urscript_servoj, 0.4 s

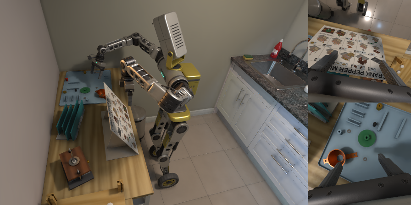R joints 107 63 -118 82 -72 56 -21, 543 -373 145, 33 22 -92, 56 -83 0, 94. L joints 131 45 -101 108 -57 99 -117, 365 174 344, 0 0 -100, 0 100 0, 110. Torso joints 480. Base. Camera 494 1013 1047, -24 -72 -66, -96 25 8
servoj([1.8712, 1.1021, -2.0566, 1.4359, -1.2631, 0.9858, -0.3653]) # right
rq_move(38) # right
servoj([2.2873, 0.7840, -1.7597, 1.8879, -0.9941, 1.7237, -2.0402]) # left
rq_move(0) # left
set_torso([0.480])
set_base([0.000, 0.000, 0.0000])

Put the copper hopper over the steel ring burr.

servoj([1.7872, 1.0534, -2.0401, 1.5197, -1.2238, 0.9550, -0.5822]) # right
rq_move(31) # right
set_base([0.000, 0.000, 0.0002])
